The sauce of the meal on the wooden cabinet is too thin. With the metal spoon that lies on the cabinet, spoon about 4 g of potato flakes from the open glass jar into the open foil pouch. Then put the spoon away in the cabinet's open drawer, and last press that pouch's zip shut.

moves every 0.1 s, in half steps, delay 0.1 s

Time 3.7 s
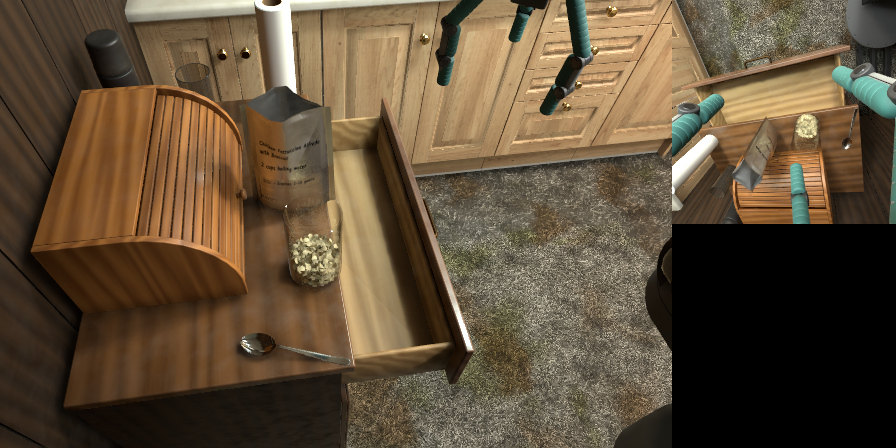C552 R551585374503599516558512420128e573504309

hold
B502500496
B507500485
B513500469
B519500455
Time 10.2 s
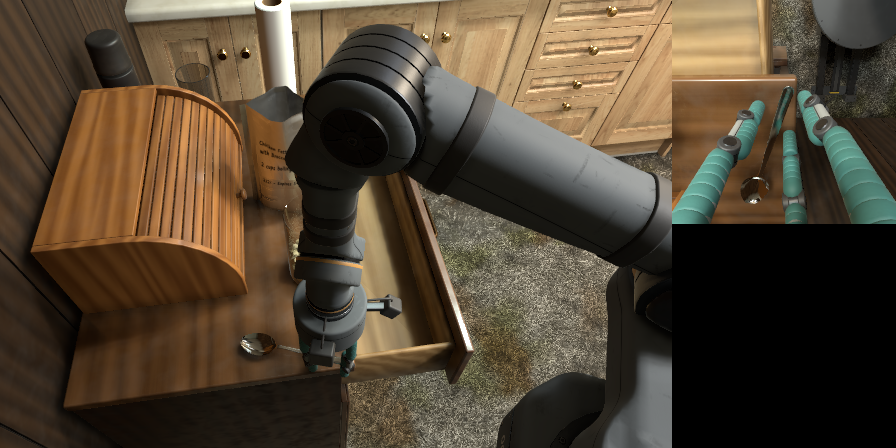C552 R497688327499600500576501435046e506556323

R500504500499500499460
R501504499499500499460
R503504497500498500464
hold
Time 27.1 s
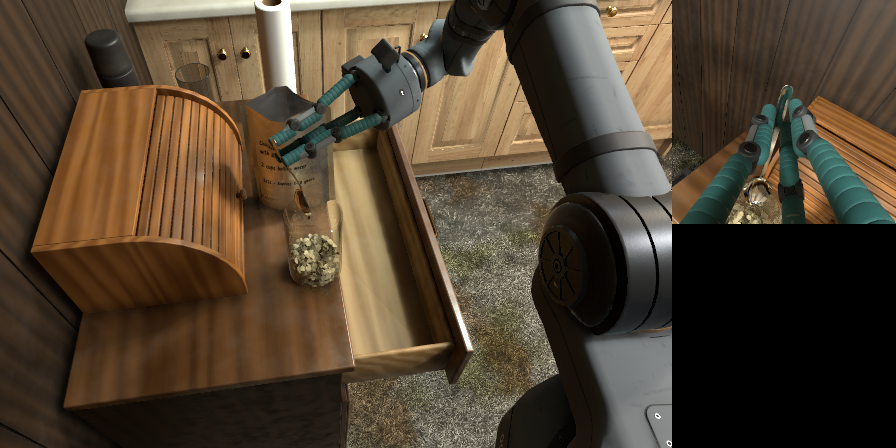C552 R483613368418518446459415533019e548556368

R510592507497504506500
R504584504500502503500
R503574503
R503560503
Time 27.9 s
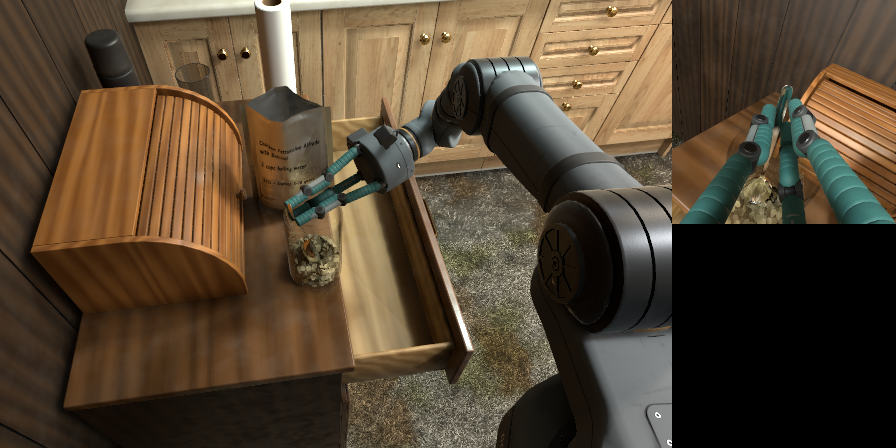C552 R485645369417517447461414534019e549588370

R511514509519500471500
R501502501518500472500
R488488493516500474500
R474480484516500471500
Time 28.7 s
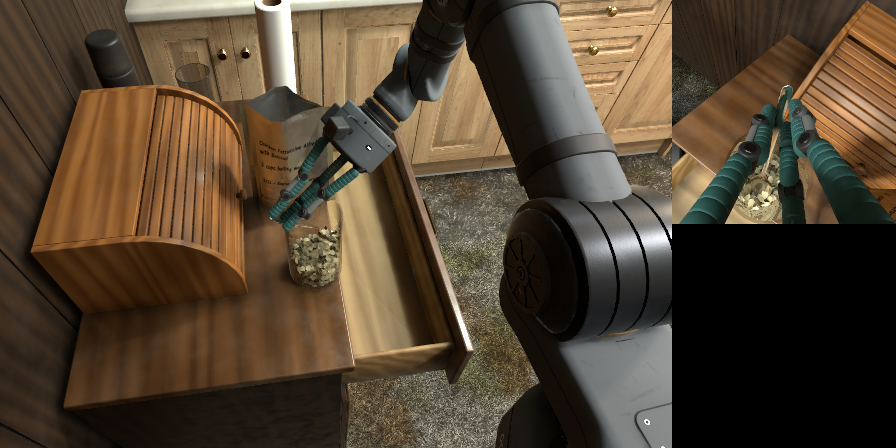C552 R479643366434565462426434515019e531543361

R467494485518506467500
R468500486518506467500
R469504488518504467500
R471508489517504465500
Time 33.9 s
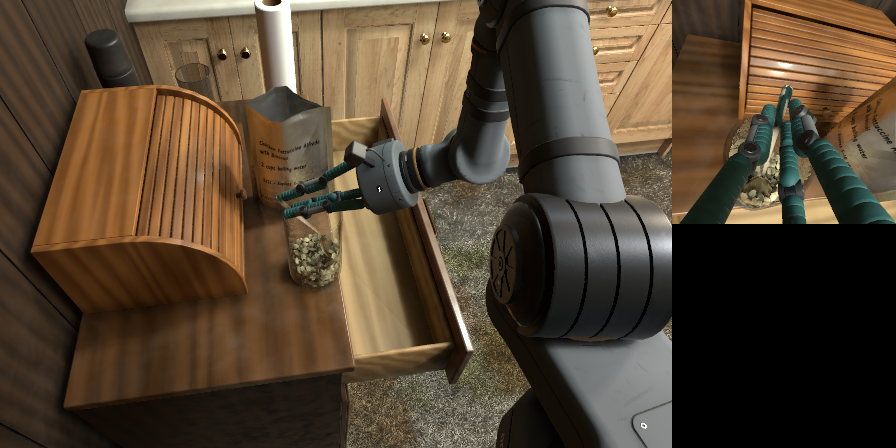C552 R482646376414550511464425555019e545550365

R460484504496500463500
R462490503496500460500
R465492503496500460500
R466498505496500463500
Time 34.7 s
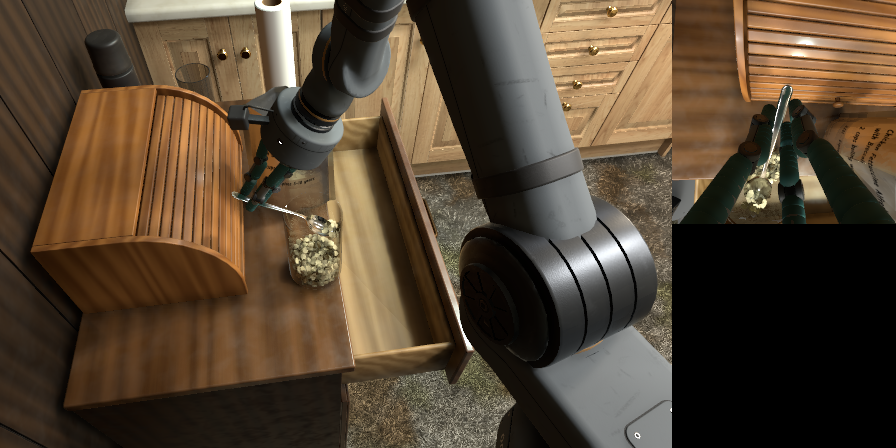C552 R467643377453588505430459559019e515528344

R476512503497502470500
R479514501497502467500
R483508502497502465500
R487502504497502467500
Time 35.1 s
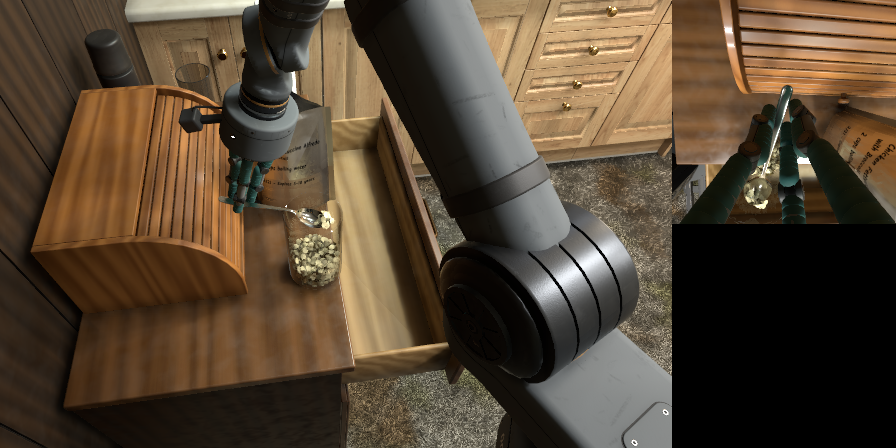C552 R461645378474597502423478560018e502532341

R494496503498502474500
R499492501498500483500
R501494499500500492500
R501498499
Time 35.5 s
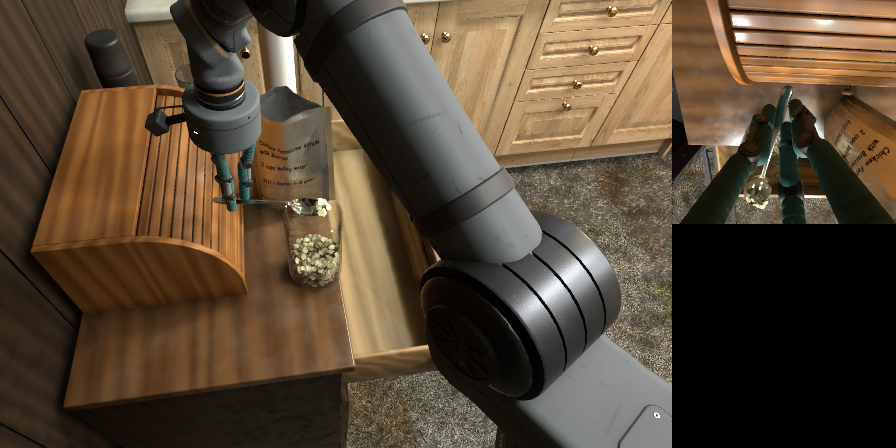C552 R459644379493600501421494561018e493537339

R501500499500500500500
hold
hold
hold
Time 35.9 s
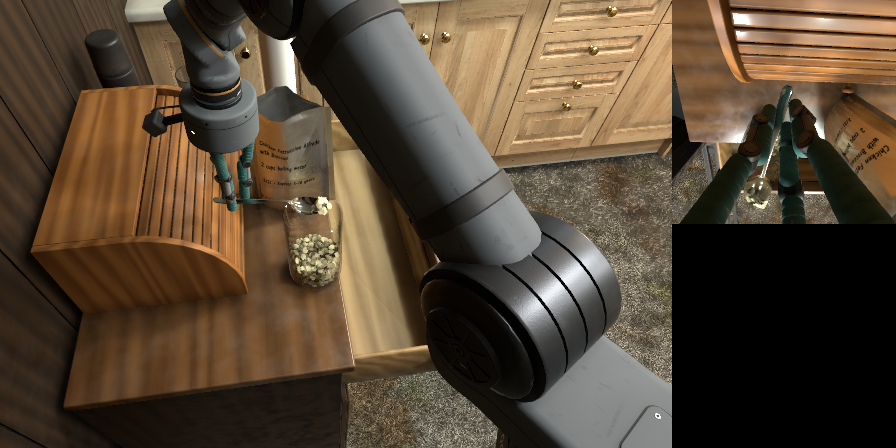C552 R459644378494600501421495561018e493537338

R500498500
R499490499499496499500
R496480496499490496500
R492464491500480492500
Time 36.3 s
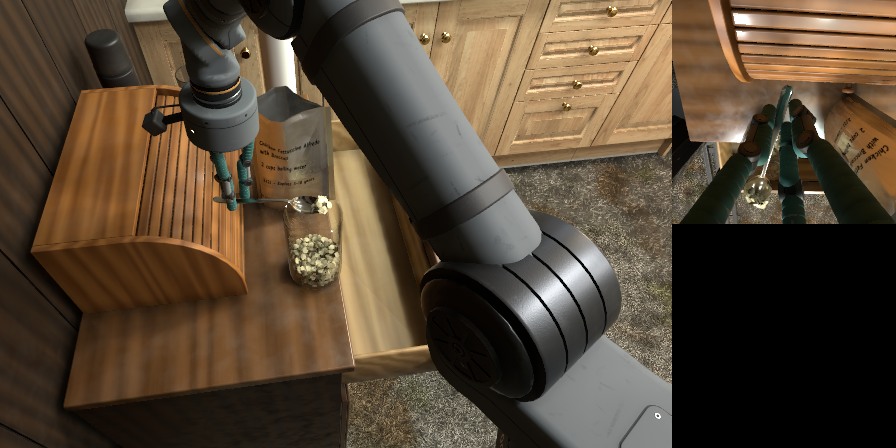C552 R459643378494600501420495560018e493537338

R489450488500472489500
R488448490500466489500
R488450493500464492500
R489456500500464492500
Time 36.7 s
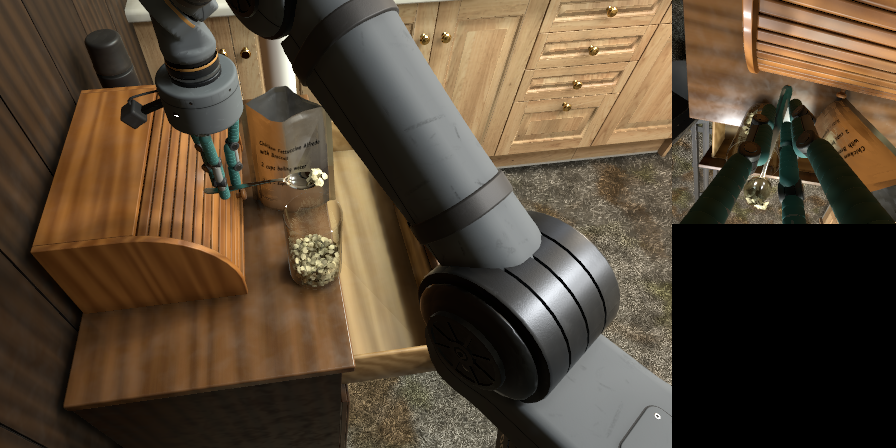C552 R457633376501600501410501543018e491535335

R491464505502464493500
R490474510500464494500
R490478515500464497500
R491486522501464499500
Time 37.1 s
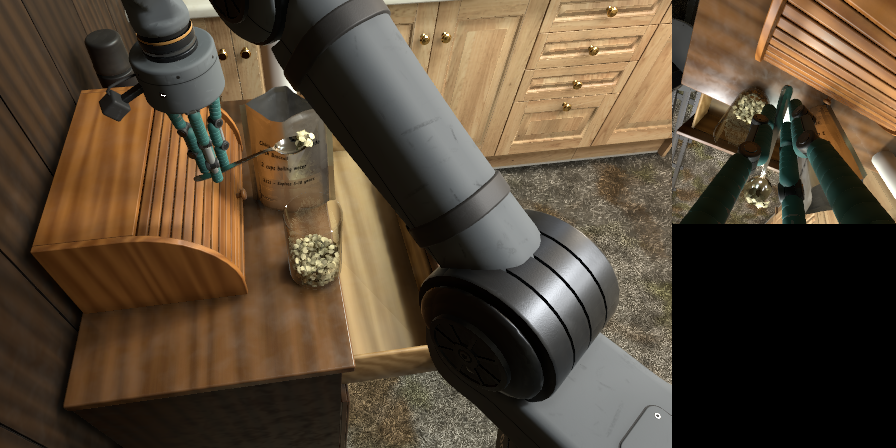C552 R454625377506600502401505516018e489536334

R491494528501464501500
R492498532501464504500
R495500535501464507500
R496498537502466511500
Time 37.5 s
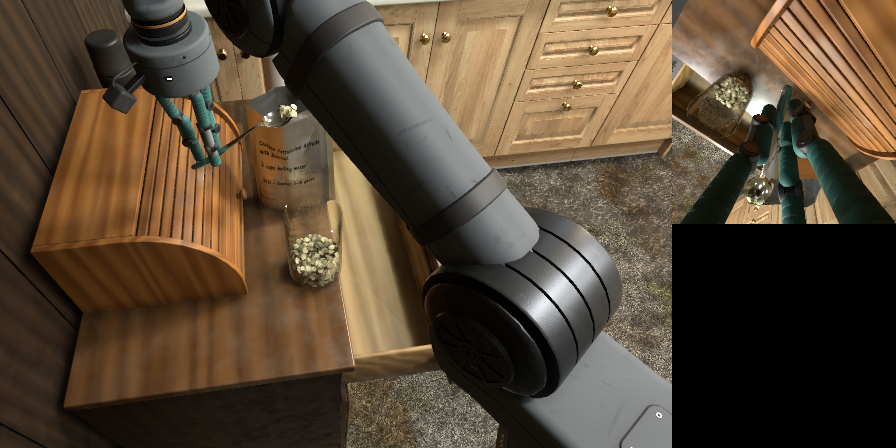C552 R452623383504600504401505488019e488540337

R497494535501468516500
R498486530496474523500
R499480525493482531500
R502476517492490535500
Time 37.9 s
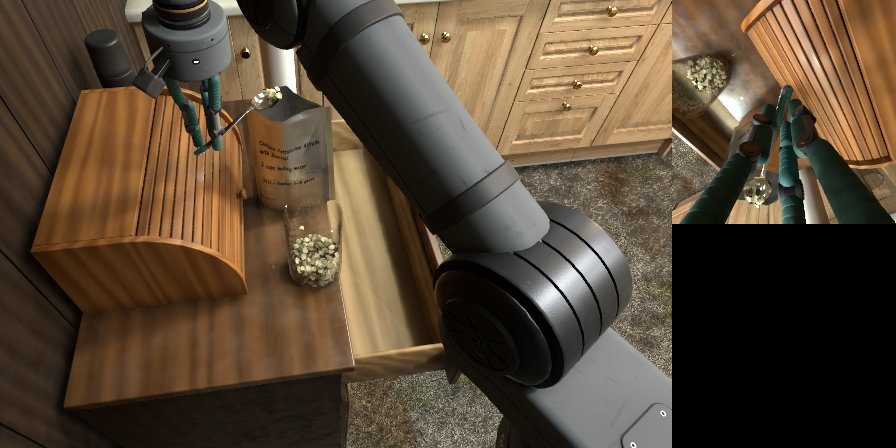C552 R452621390491600504407493465019e494540342

R507474507490496536500
R508474503490500536500
R510476502490500536500
R513480502493500537500
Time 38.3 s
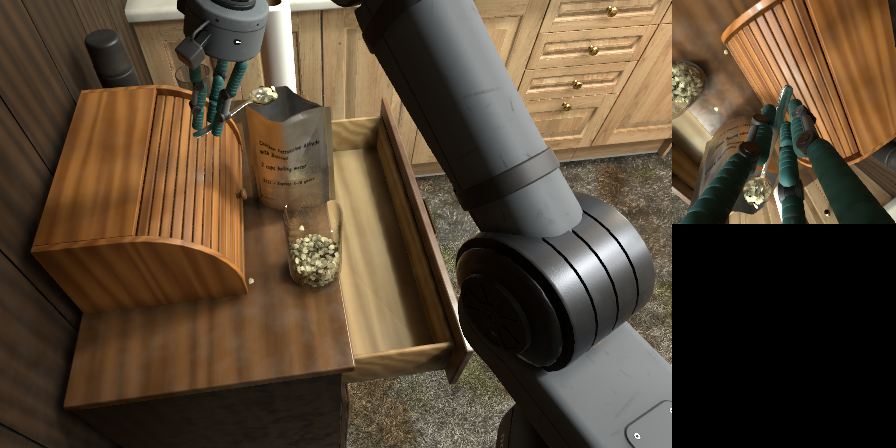C552 R453616393465594496414466462019e508534346

R516482502493500537500
R518482502493500537500
R521484502493500537500
R523486504493500537500
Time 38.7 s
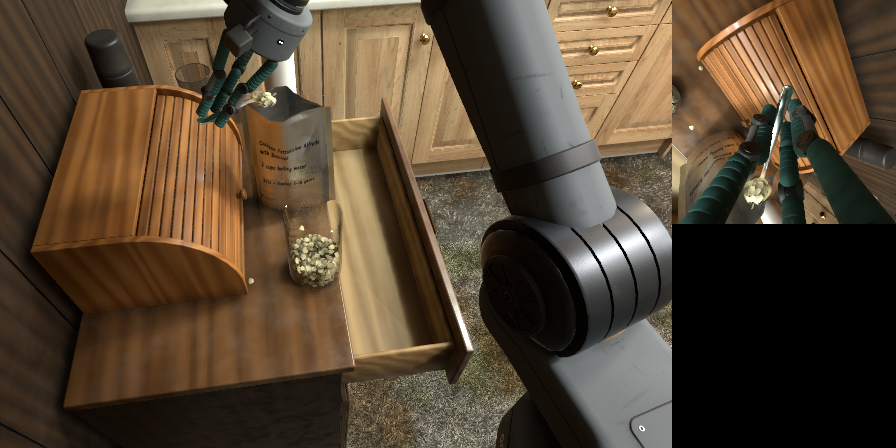C552 R456612393441580492427442464019e521530349

R523488504495500538500
R524488505495500538500
R527488505496500537500
R527490505495500535500
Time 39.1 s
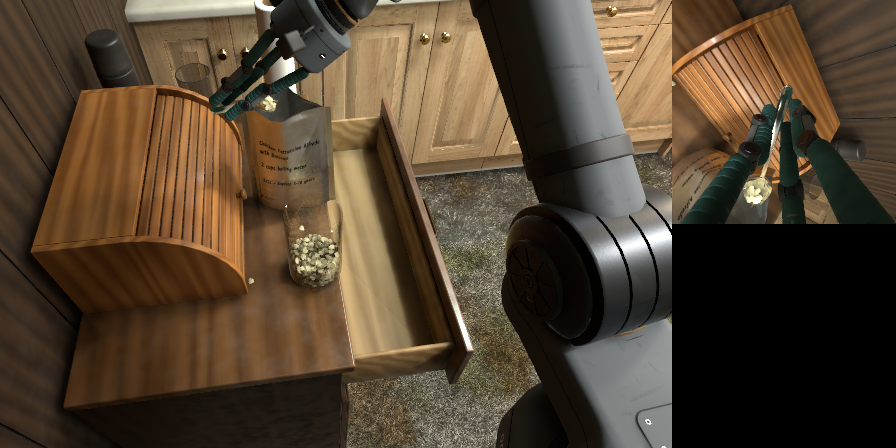C552 R461609394420560489446422467019e533533355

R527492505495500535500
R530494505495498538500
R530496505495500538500
R531498507496500537500
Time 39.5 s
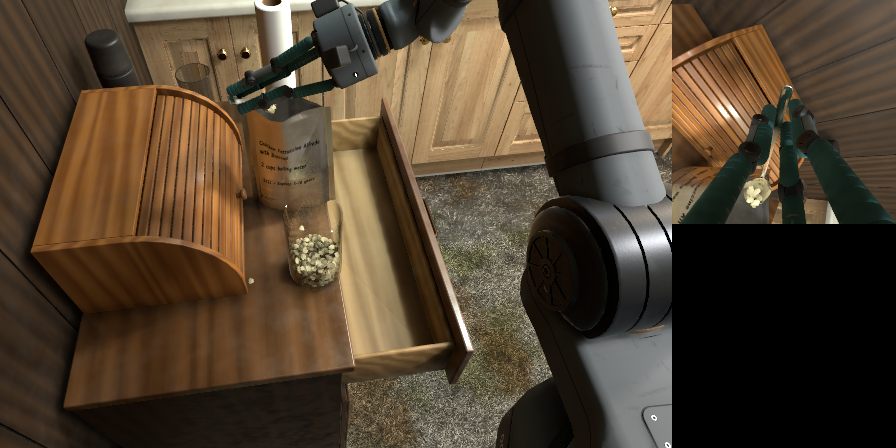C552 R467607395407535487470410470019e542541362

R531498504496500537500
R531500504496500537500
R532504505496500537500
R532506505495500538500
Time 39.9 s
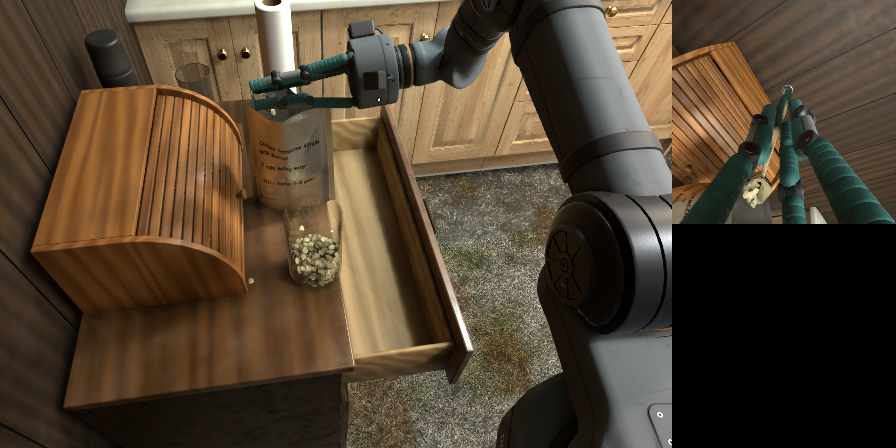C552 R474607397401508487496404473019e550556368

R532506505493500537500
R530508505493500537500
R530510505496500537500
R527512505496502537500
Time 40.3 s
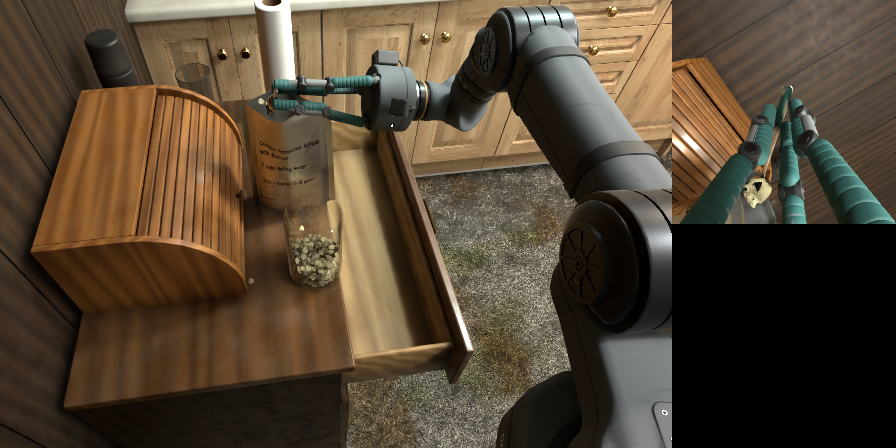C552 R482609398404476487526406478019e555584370

R524512505495504532500
R517510503495504524500
R510504502497502514500
R503502500498502507500
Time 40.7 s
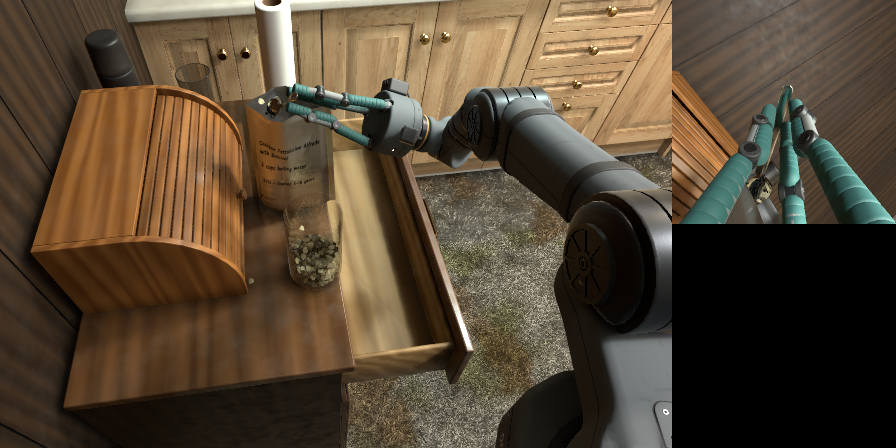C552 R486611399410457489544413480019e555600366

hold
R500500500
hold
hold
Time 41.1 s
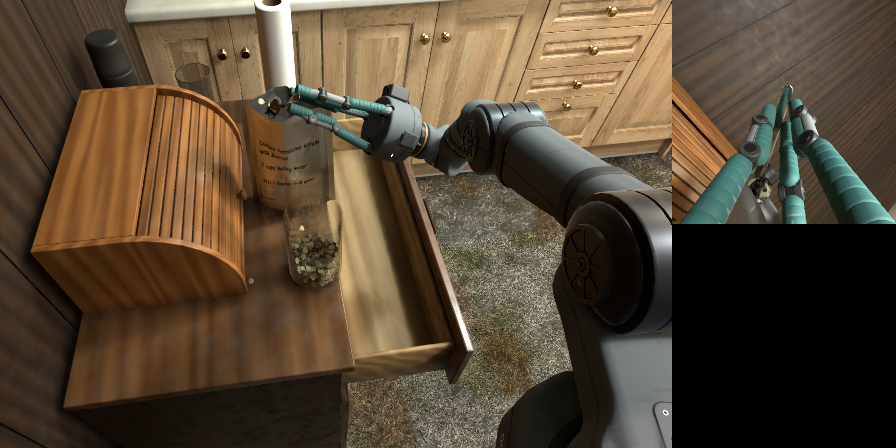C552 R487611399412454490547414480019e555603365

hold
R500498500501500501500
hold
R500500500
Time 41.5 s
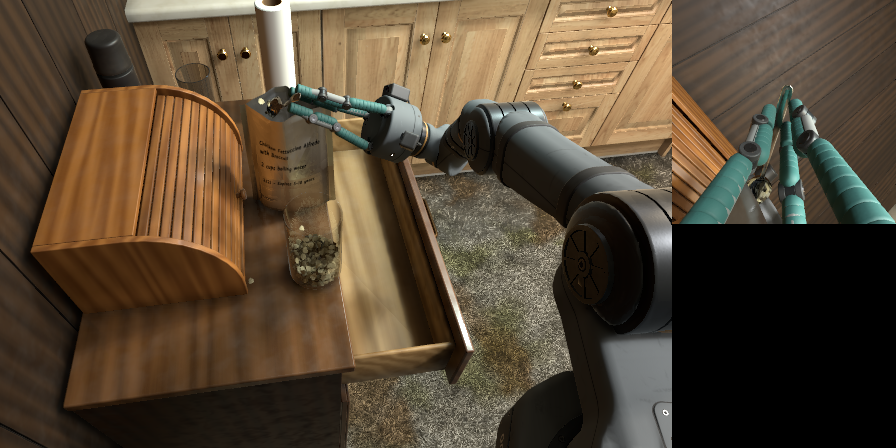C552 R487611399412454490547414480019e555603365

hold
hold
hold
hold
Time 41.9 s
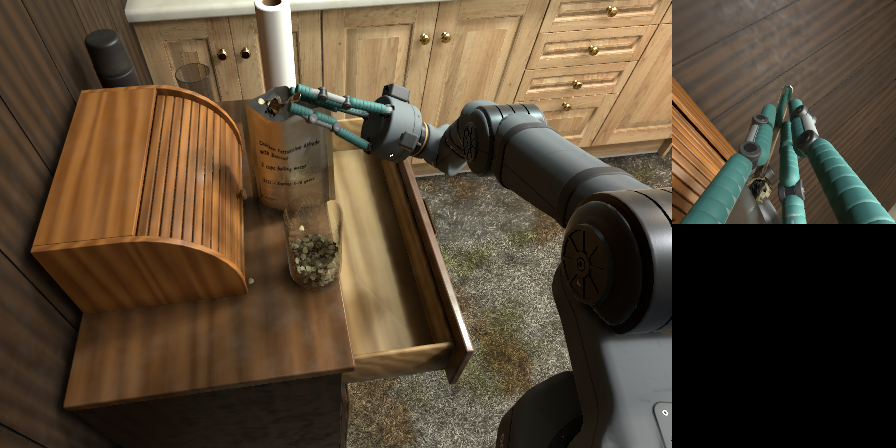C552 R487611399412454490547414480019e555603365

hold
hold
hold
hold
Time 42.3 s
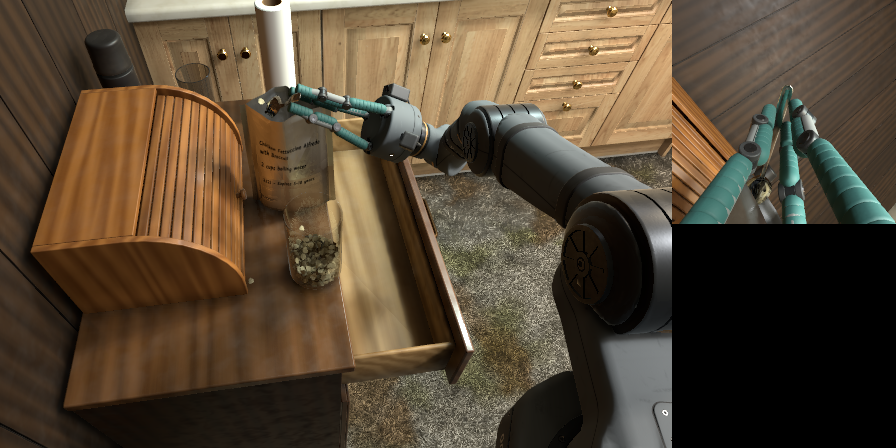C552 R487611399412454490547414480019e555603365

hold
hold
hold
R499488501496498496500
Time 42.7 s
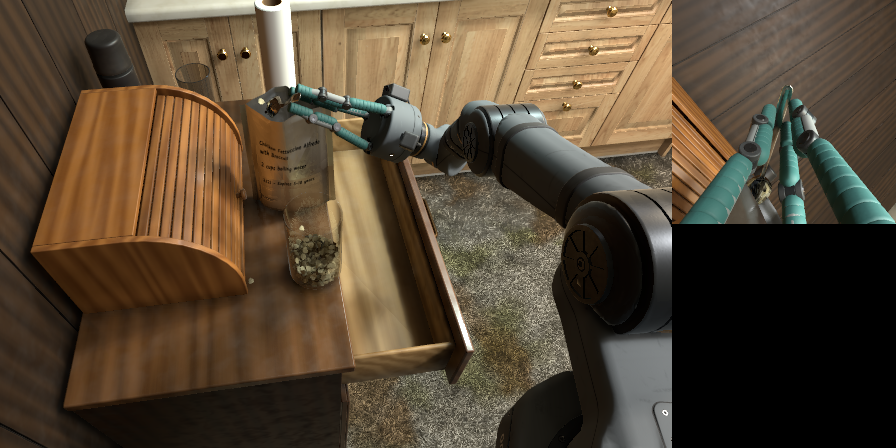C552 R487611399412454490547414480019e555603365

R497472503493496490500
R497450500489492483500
R497436497485490478500
R496432484482486473500
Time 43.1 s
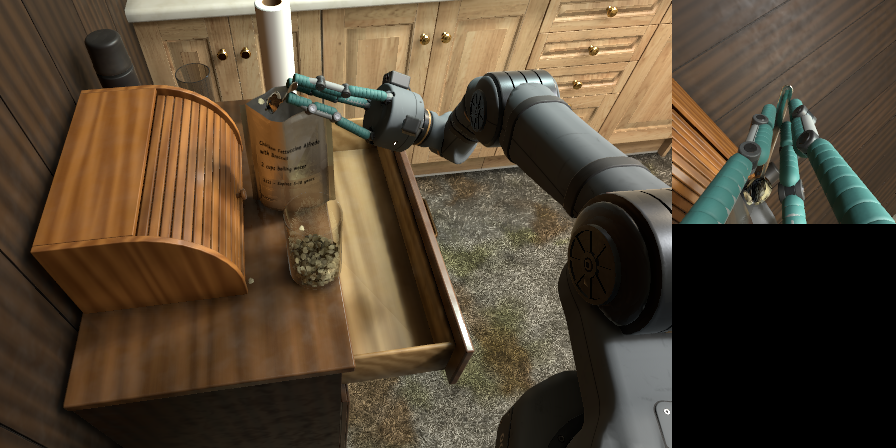C552 R486606399409460491541410486019e556590369

R497438473481486471500
R500448462480486472500
R502458449480486472500
R502468438480484472500
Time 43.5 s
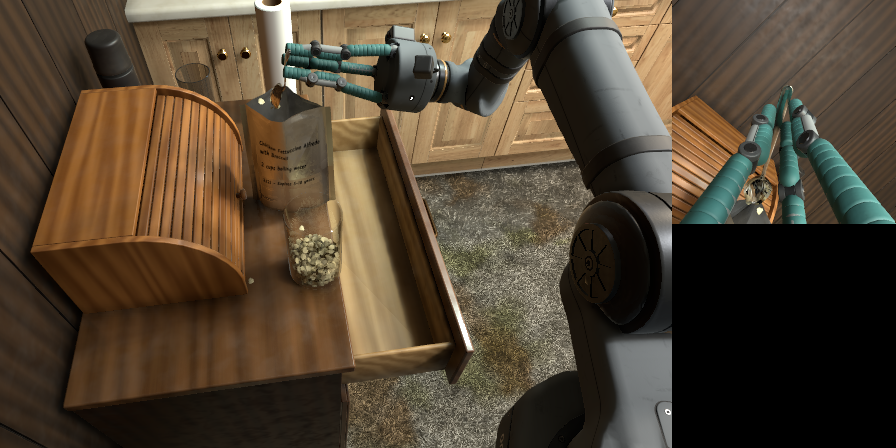C552 R486592394403478487521402503019e558560369

R504476431480484472500e510416464
R502490432480486472500
R502504435480486472500
R495522445480486472500
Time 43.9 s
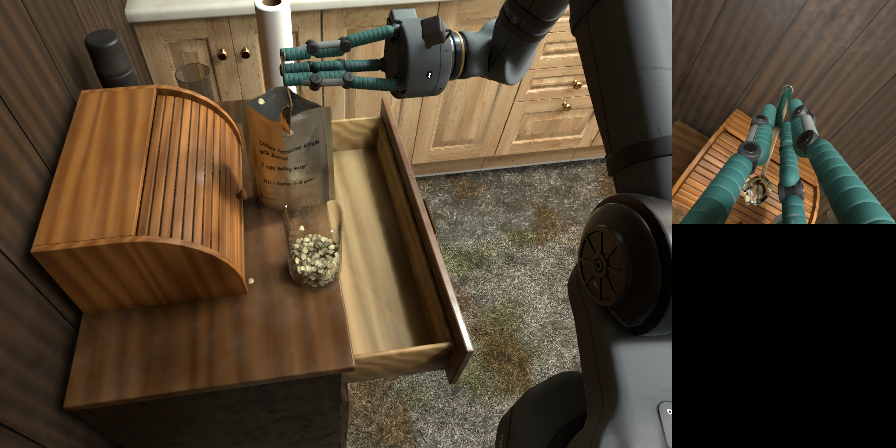C552 R486587379402497480499402519019e560540362

R487542457481486471500
R482564473481486471500
R481580485480486472500
R482594498484490480500
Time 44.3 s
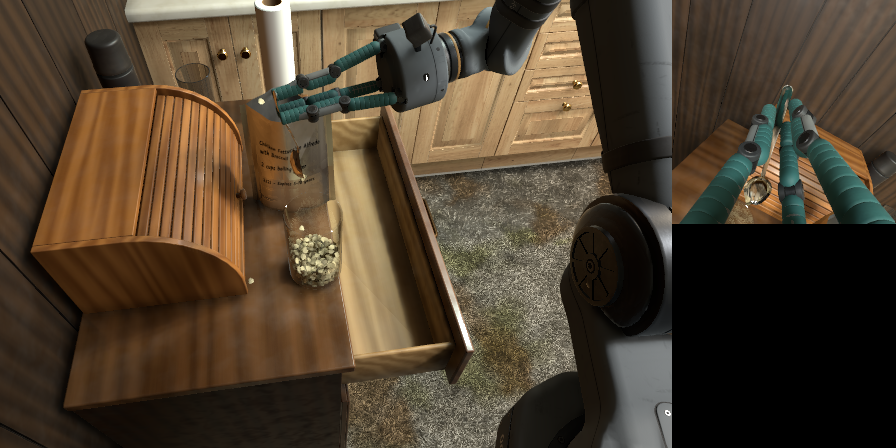C552 R484595370406514469475409533019e556537360

R486602508489496488500
R495602510494500497500
R503600509497502503500
R505594506498502504500
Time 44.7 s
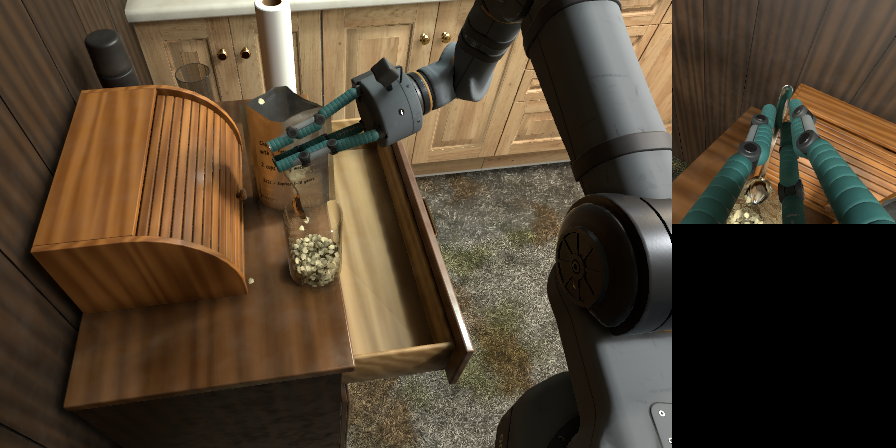C552 R481617370410519461465415540019e551553367

R507586504500502503500
R508576503500502503500
R508564503500502506500
R507550504
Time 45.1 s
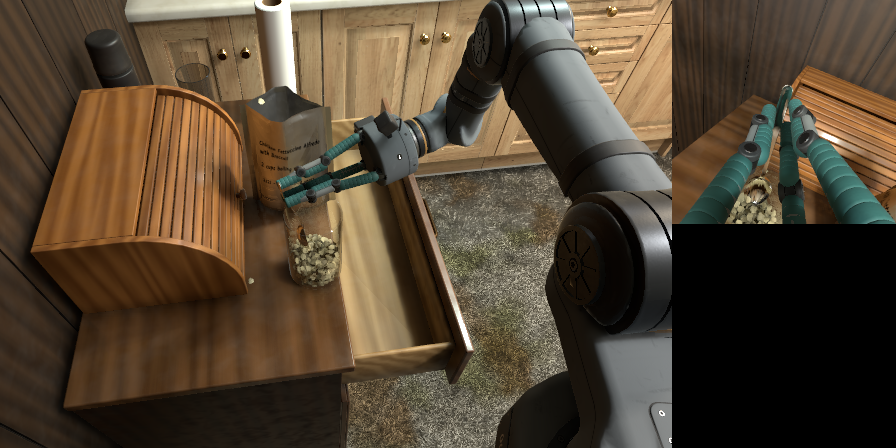C552 R483636371409515461469415541019e552574371

R506540503501502499500
R501532501506500486500
R501526501511500473500
R506518503512500469500
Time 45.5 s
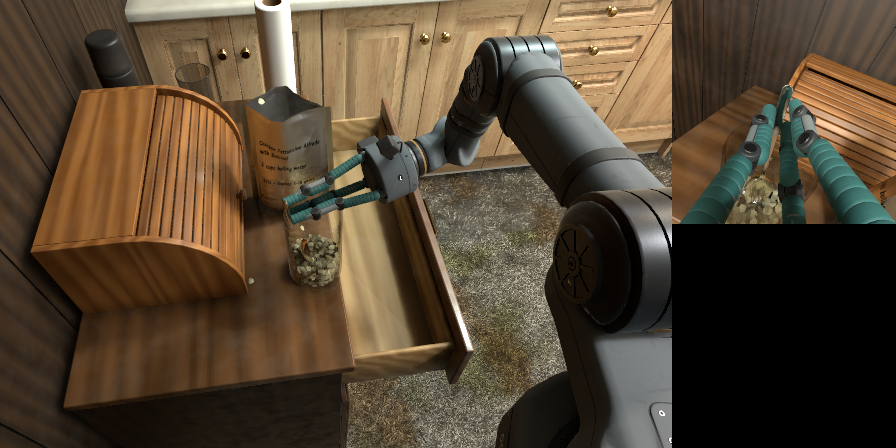C552 R484646372409517462467414540019e553582370

R508514503511500473500
R507512502508500479500
R504510502506500483500
R501502501506500486500
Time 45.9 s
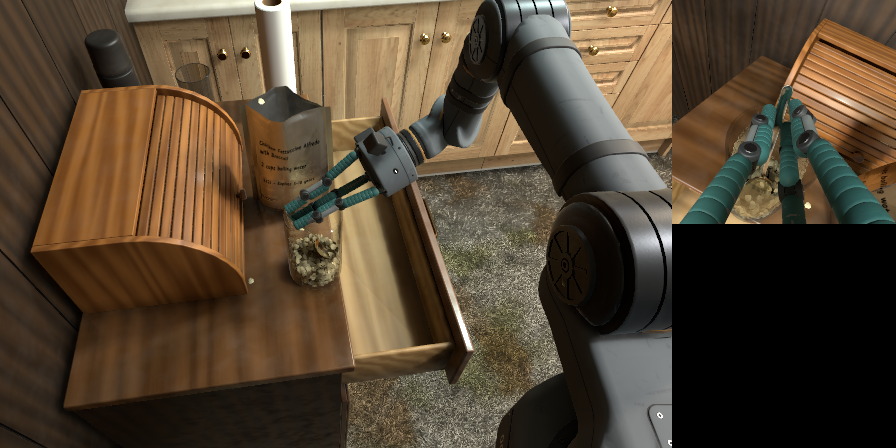C552 R485649372414537464451420534019e550570371

R497492500505500490500
R492486497505500490500
R487482495505498487500
R480476491508498482500
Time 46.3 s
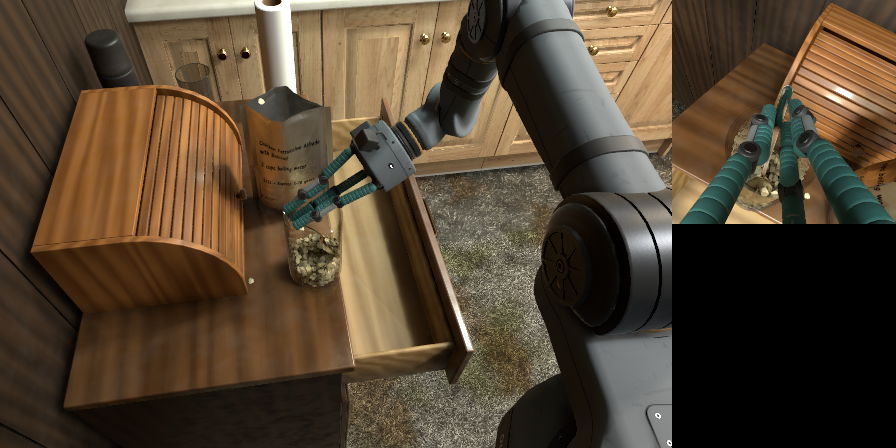C552 R484648372418546466445423531019e548562370

R472472488511500476500
R467478485511500471500
R465486483514498468500
R465490486515498467500
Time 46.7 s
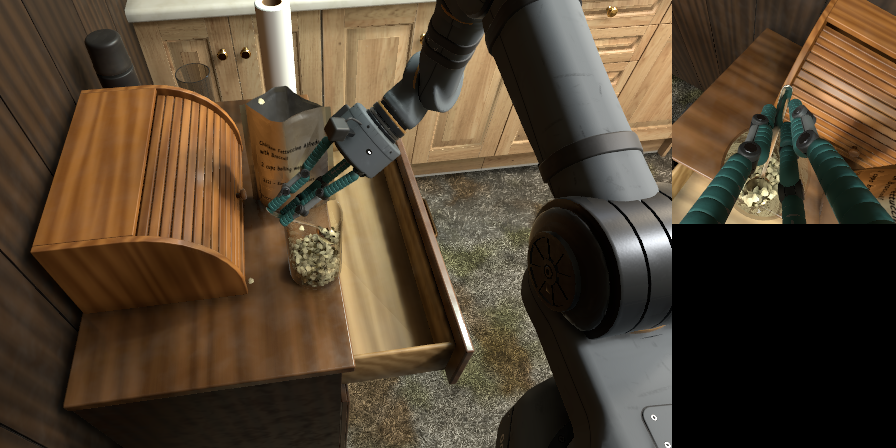C552 R479643370427562470432432526019e538546364

R468494486514500465500
R468498486514500465500
R469502485514500465500
R471508486515500464500
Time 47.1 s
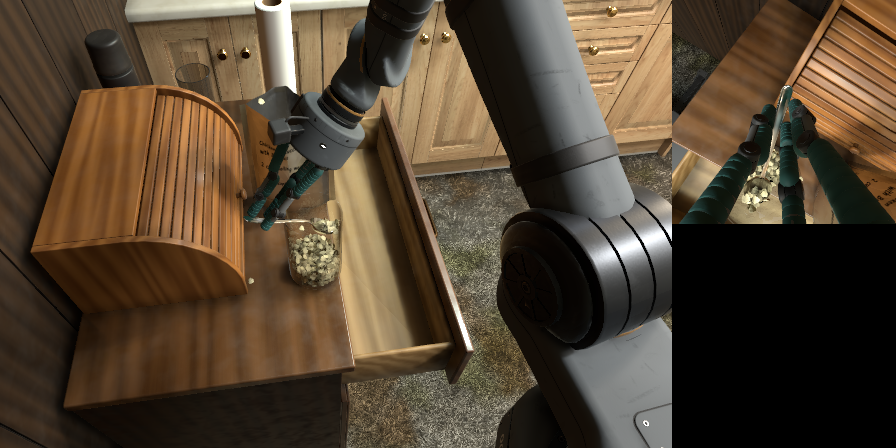C552 R472642366446581478416449519019e524533352

R469510488515500464500
R471512489514500465500
R473514489514500465500
R479510492515500467500
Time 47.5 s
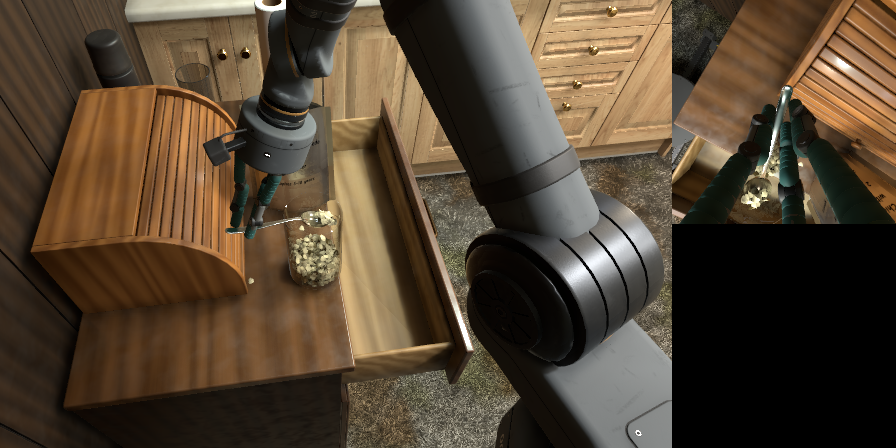C552 R464644363473595488404474514019e504529339

R483502494514500468500
R490494495511500476500
R499492499508500485500
R503494500503500492500
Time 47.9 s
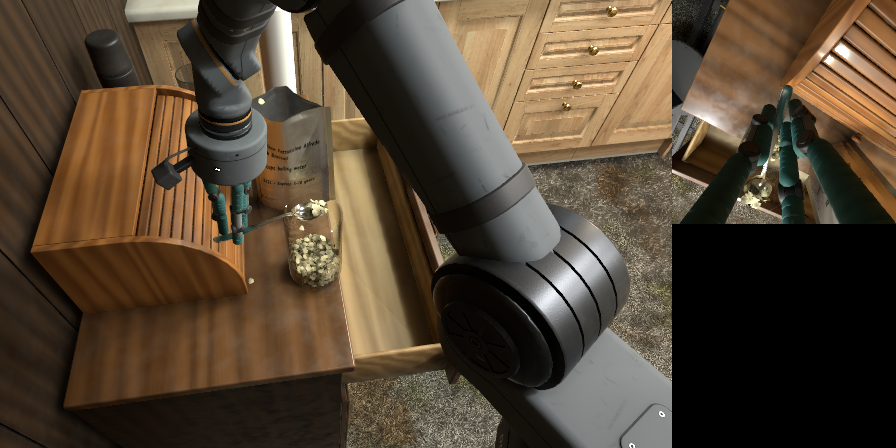C552 R461644362491600496401491513019e495529333

hold
hold
hold
hold
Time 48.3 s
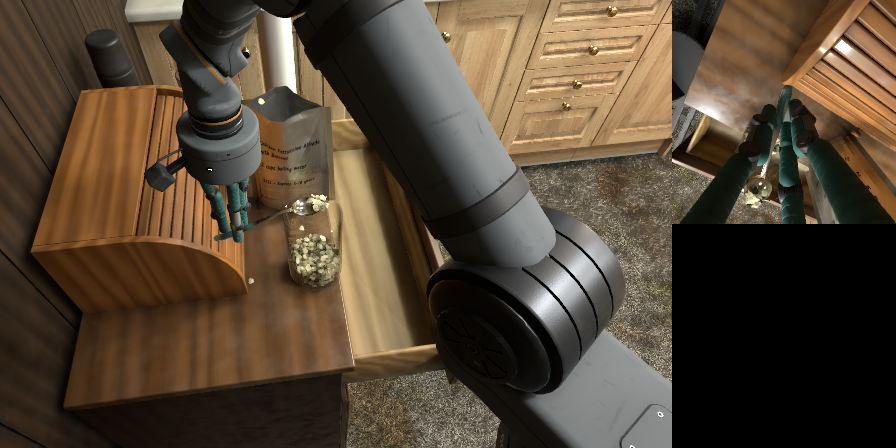C552 R461644362494600498401495513019e494529332

hold
R501490501500498497500
R500476503502494496500
R497458506504488493500
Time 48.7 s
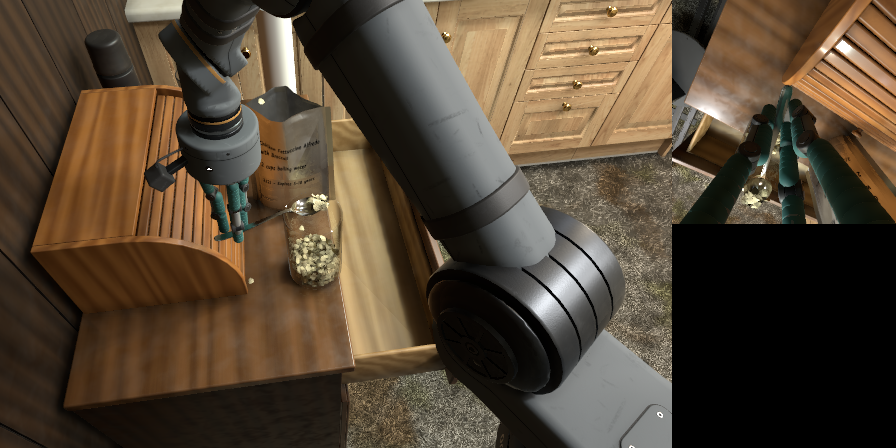C552 R461643362495600498401495512019e494529332

R495444510505484490500
R494436520505480487500
R491438531506476489500
R486450546506472492500
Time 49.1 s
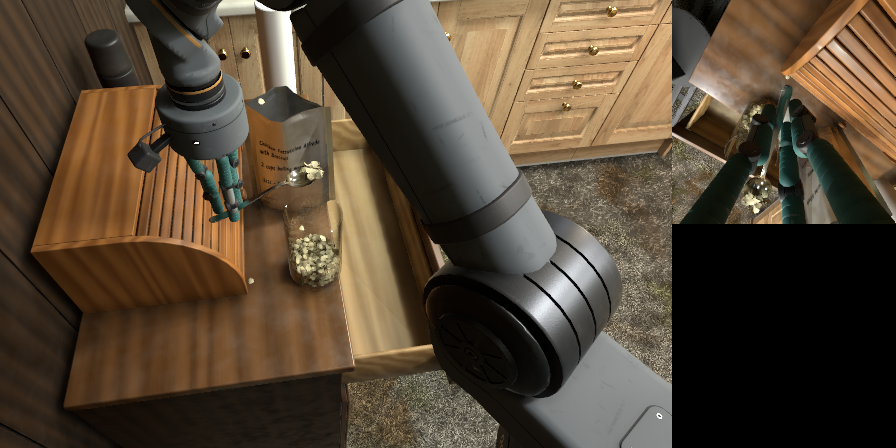C552 R460631365502600501400502500019e494526328

R483464557503470494500
R478482567501472499500
R477494571501474504500
R477496571501476513500
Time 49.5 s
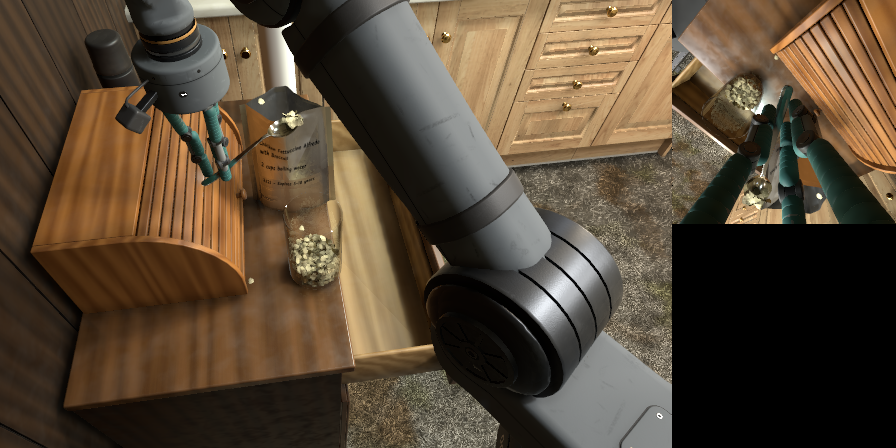C552 R456623376505600504402506479019e491532332

R480492566501478521500
R486486552498482527500
R492480538495488532500
R496476523493496537500
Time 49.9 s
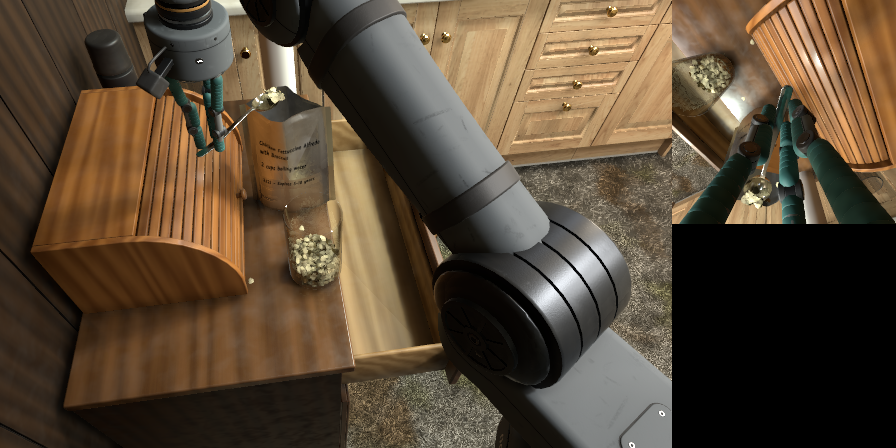C552 R452621390492600502407493463019e494540342

R503474509492500538500
R508474503492500538500
R513476502492500538500
R513478502492500538500
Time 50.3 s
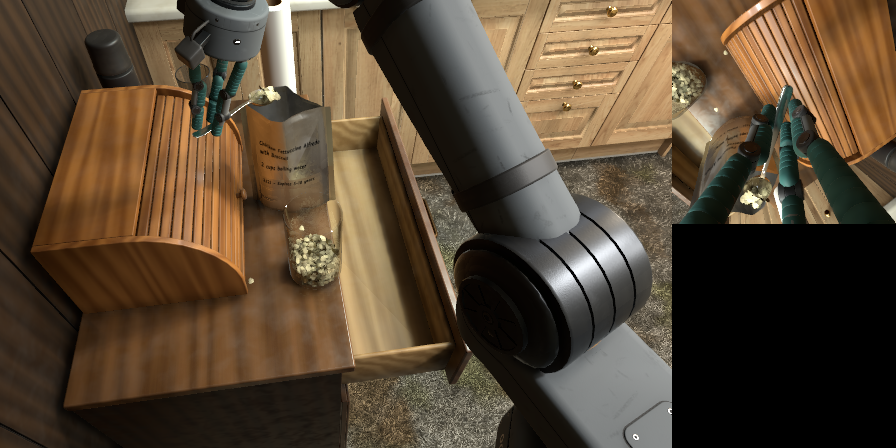C552 R453616393465594496414466462019e508534346

R516480502493500537500
R520482503493500537500
R520484503493500537500e566500523
R521486505495500538500e561506525
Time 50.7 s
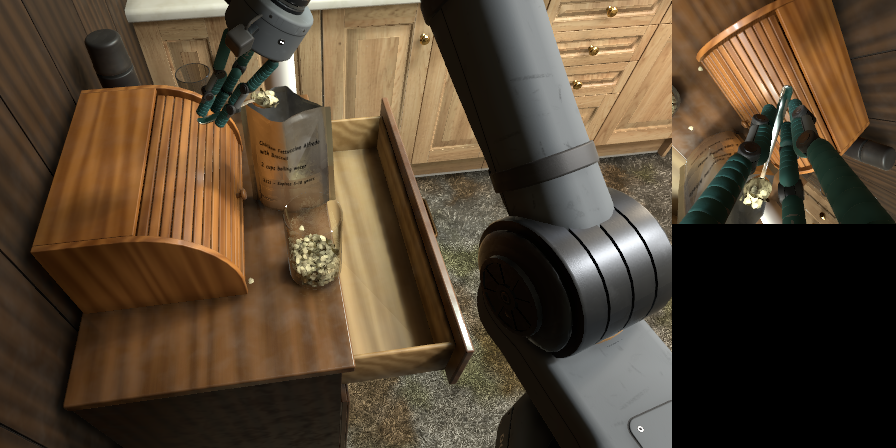C552 R456612393440580492427442464019e521530349

R525488504495500538500e556512524
R525490504495500535500
R525490504495500535500
R527492505496500537500
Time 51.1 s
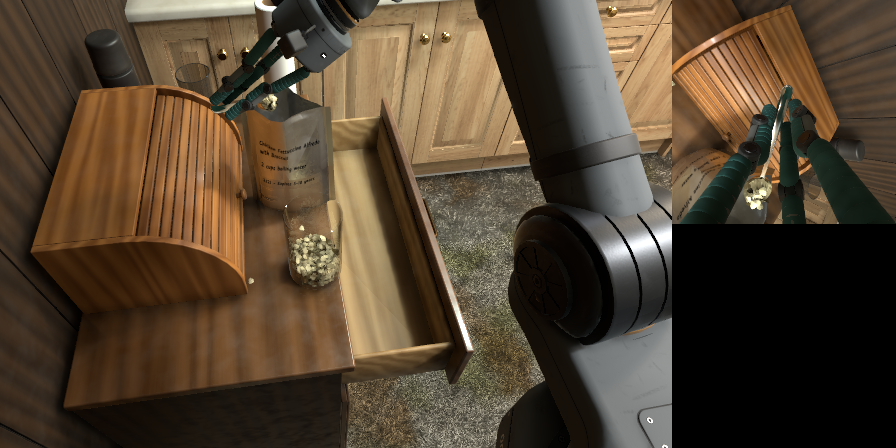C552 R461609394420560489446422467019e533533355

R530492505495500538500
R530492505495500538500
R530494505496500537500
R530498505495500535500
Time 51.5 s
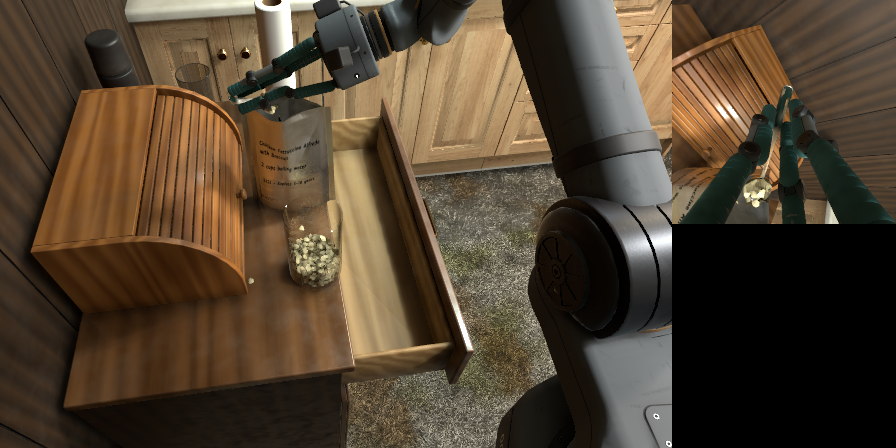C552 R467607395407534488471409470019e543542362

R530500505495500535500
R531502504496500537500
R532504505496500537500
R532506505495500538500
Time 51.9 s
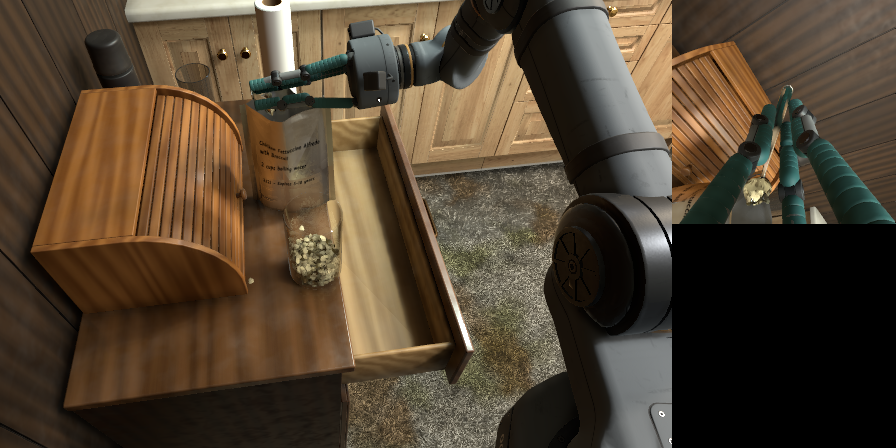C552 R475607397401504487500404474019e552561369

R530506505495500538500
R530508505496500537500
R530510505495500535500
R530512505495502535500
